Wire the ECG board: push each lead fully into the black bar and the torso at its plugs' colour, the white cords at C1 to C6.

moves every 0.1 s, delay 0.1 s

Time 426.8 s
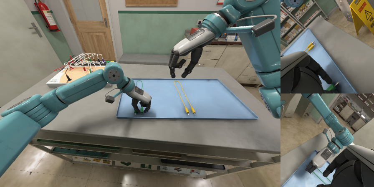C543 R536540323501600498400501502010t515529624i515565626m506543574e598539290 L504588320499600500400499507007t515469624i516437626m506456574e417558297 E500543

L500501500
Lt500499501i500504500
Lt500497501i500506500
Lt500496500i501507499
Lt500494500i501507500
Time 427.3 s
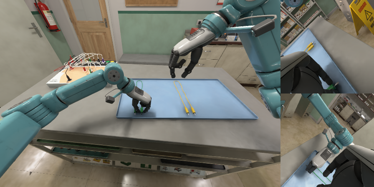C543 R536540323501600498400501502010t515529624i515565626m506543574e598539290 L504589320500600500400500507004t515468625i516441626m506456574e417558297 E500543

Lt500498500i501503500
Lt500495498i501505498m500500499
Lt501492497i502509496m500500497
Lt501489496i502511495
Lm500500497
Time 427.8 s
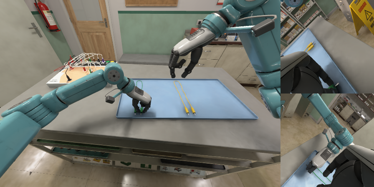C543 R536540323501600498400501502010t515529624i515565626m506543574e598539290 L504589320500600500400500507001t515466624i517444626m506456572e417558297 E500543

Lt501489497i501512496m501500497
Lm501500497
Lm500500497
hold
Li502511496m500500497
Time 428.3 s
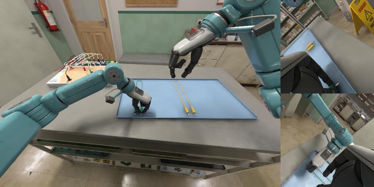C543 R536540323501600498400501502010t515529624i515565626m506543574e598539290 L504589320500600500400500507001t515466624i516445626m506456568e417558297 E500543

L500499501
L500495501
L500488500t502488497m500500497
L500479500
L500472502504500499500
L499468504510500499500
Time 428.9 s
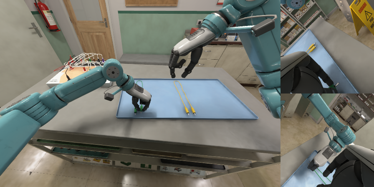C543 R536540323501600498400501502010t515529624i515565626m506543574e598539290 L504585320499600500400499507001t515466625i516445626m507456564e417556298 E500543

R496499502 L498468507516500499500
R489498505 L498470510522499499500
R479497510501500500500 L498473512527498499500
R471497514502500500500 L498476512528499500500
R466496516 L498477512528499500500
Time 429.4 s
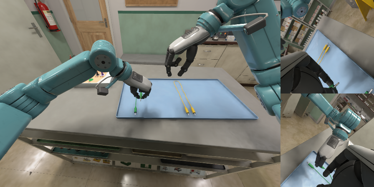C543 R532539325501600499400501502010t515529624i515565626m506543574e594538292 L503568326502595532400500506001t516466625i516444626m507456563e414548299 E500543

R464495517502500500500 L497477513528499499500
R464495518 L498478512527499499500
R465495517502500501500 L498481511525499499500
R466496516502500501500 L499484509521499499500
R469496515e476483503 L499487508517500500500e495498498
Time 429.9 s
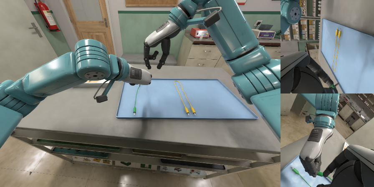C543 R516537334501600501400501502010t515529624i515565626m506543574e578532299 L502556333502571571400499504001t516466625i516444626m507456563e410545298 E500543

R475496513502501500500e481481501 L499490506513500500500
R483497509e488488499 L499493504509500500500
R490499504 L500496502505500500500
R496500502501500501500 L500499502
L500500501501500500500
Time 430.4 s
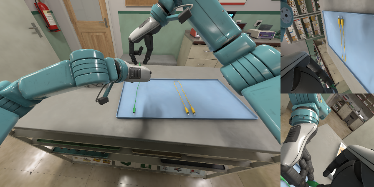C543 R502536341501600503400501503010t515529624i515565626m506543574e568525300 L502550337503551586400500503001t516466625i516444626m507456563e408545297 E500543

hold
hold
hold
hold
hold
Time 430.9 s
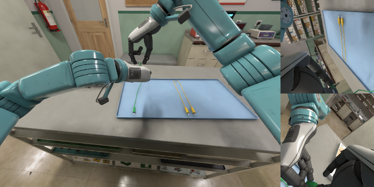C543 R502536341500600504400500503010t515529624i515565626m506543574e568525300 L502549337503550587400500503001t516466625i516444626m507456563e408545297 E500543

hold
hold
hold
hold
hold
